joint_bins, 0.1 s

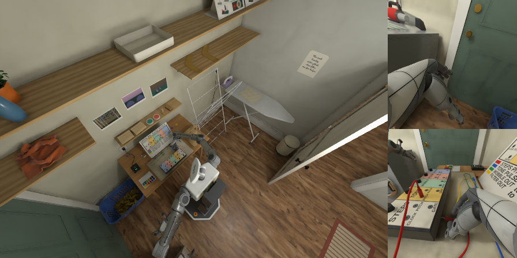R joints 55 35 -50 66 111 -82 -38, 615 -134 774, -55 11 -83, 20 98 -1, 9, tips 17 32 122, 18 68 123, 7 47 80, -11 44 71. L joints -55 81 -40 138 -26 -102 -140, 118 581 800, 59 47 -66, 59 -81 -4, 104, tips 9 10 133, 25 -112 135, 6 -113 135, -11 -113 131. Torso joints 675. Base. Camera -158 308 2603, 38 -39 -84, -72 -70 0

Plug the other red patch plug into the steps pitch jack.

128 127 128 127 128 128 127 19 128 130 128 128 127 128 128 128 128 128 128 128 128 128 128 128 128 128 128 255 128 128 128 128 128 128 128 128 128 128 128 128 128 128 128 128
